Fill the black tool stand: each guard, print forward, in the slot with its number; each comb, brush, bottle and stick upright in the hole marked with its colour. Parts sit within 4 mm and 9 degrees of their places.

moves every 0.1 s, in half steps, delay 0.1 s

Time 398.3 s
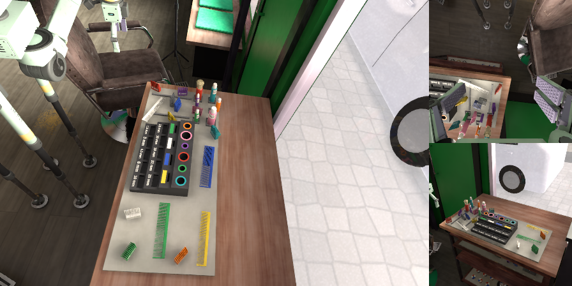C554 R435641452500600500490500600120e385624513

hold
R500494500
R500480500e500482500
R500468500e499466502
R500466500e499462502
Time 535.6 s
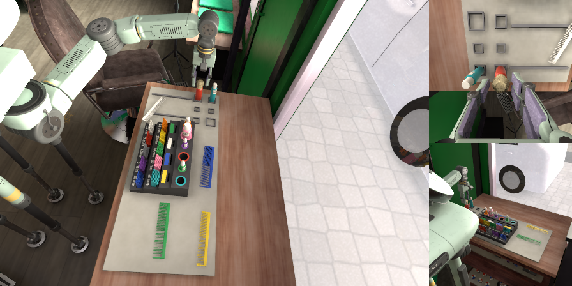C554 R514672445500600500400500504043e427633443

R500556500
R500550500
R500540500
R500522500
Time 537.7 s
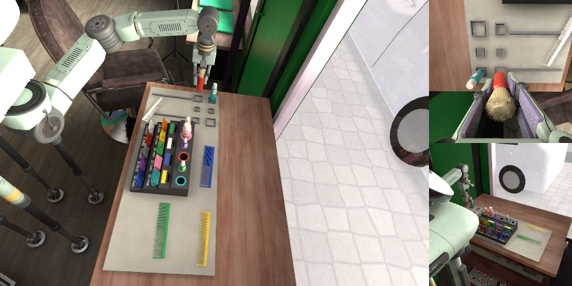C554 R514663441500600500400500504026e427630442

R491426424
R488440410
R487456400
R485472396
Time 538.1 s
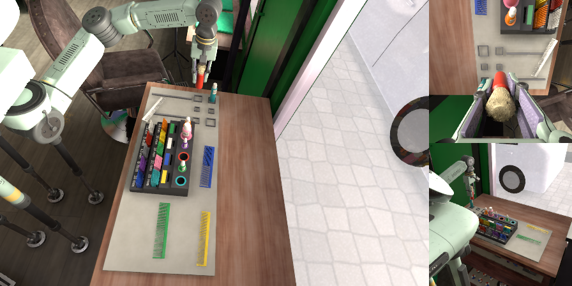C554 R512648424500600501400500504026e429621438

R486484394
R485492392
R485498389
R485502392
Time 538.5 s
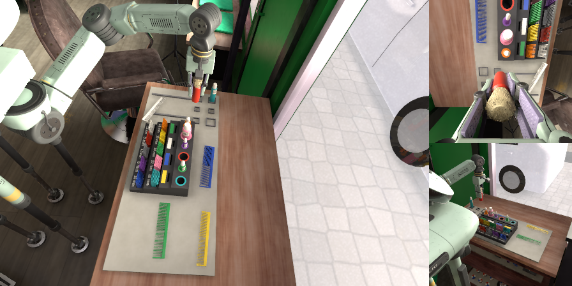C554 R509645401500600501400500504026e431617434

R485506392
R485512392
R485520392
R487532397e530490471
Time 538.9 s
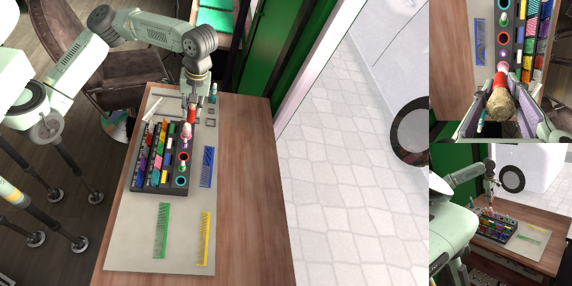C554 R506647377500600501400500504026e436614429

R488544403
R491560424
R493572444e542550498
R496564472e532556509
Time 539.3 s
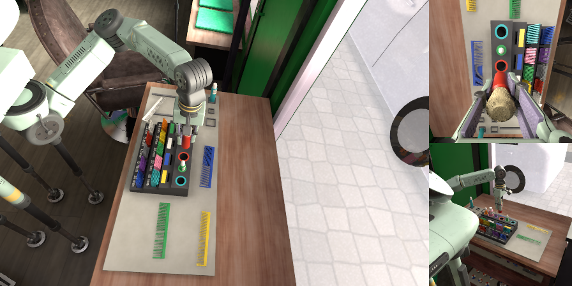C554 R503658359500600501400500504026e443614424

R499546490e514534509
R498522499e502512504
R500508500
hold
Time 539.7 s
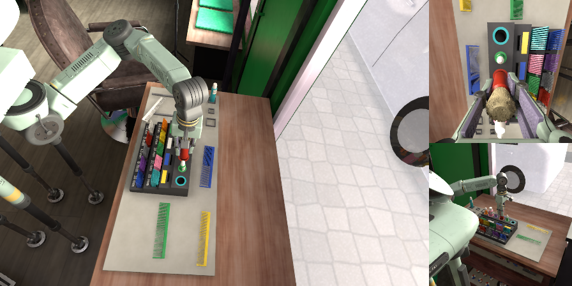C554 R503666356500600500400500504026e447622425

hold
hold
R499504502
R499508502
R499510502
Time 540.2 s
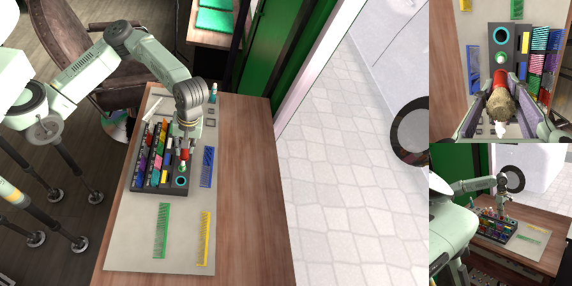C554 R503666356500600500400500504026e447622425

R500510500
R500510500
R500510500
R500510500
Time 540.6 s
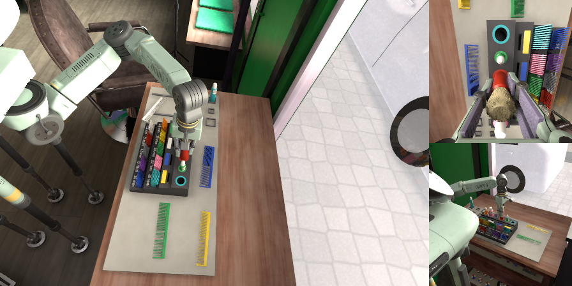C554 R503668356500600500400500504026e447623426

R500510500
R500510500
R500510500
R500510500
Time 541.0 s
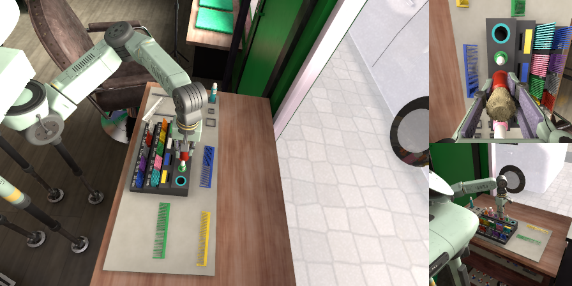C554 R503671356500600500400500504026e448624426

R500510500
R500510500
R500510500
R500510500
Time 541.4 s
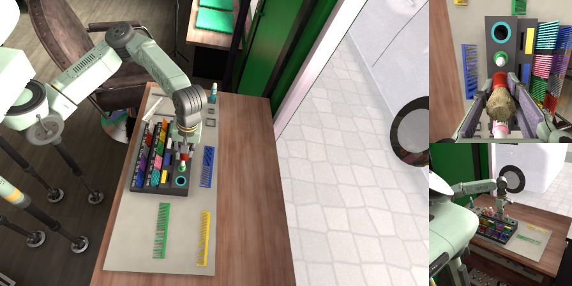C554 R503673356500600500400500504026e448625427

R500510500
hold
hold
hold
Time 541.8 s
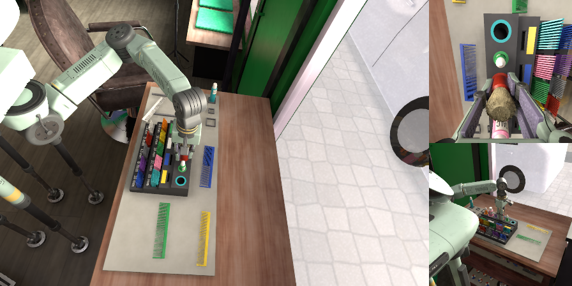C554 R503675356500600500400500504026e448626427

R500500500500500500511
hold
hold
hold
hold
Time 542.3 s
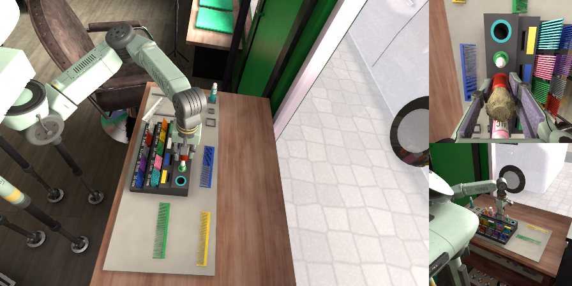C554 R503675356500600500400500504037e448626427

hold
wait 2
R500482500
R500458500
R501430498
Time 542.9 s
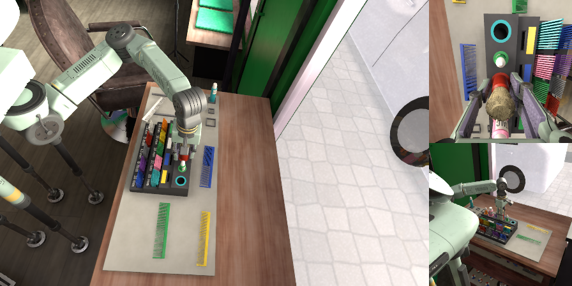C554 R503673356500600500400500504038e448625427

R501412503
R505406518
R513410539
R521438568
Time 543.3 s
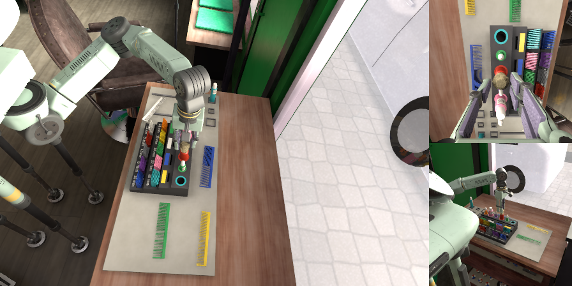C554 R504656358500600500400500504038e446618424

R530460592
R533478606
R535486607
R534494604
